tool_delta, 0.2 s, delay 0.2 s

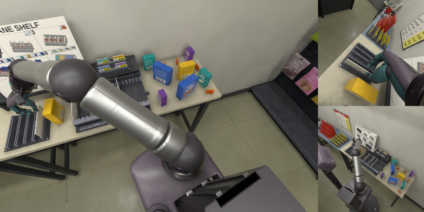R -579 592 329, 0 100 0, -95 0 -32, 13, tips 15 33 124, 24 60 125, 6 61 125, -10 40 66, -21 39 60. Base. Camera 693, 0 86 51, 100 0 0

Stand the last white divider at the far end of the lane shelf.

R501520542500500501500t499500500i500500500m500500500r500500500l500500500 B500500500
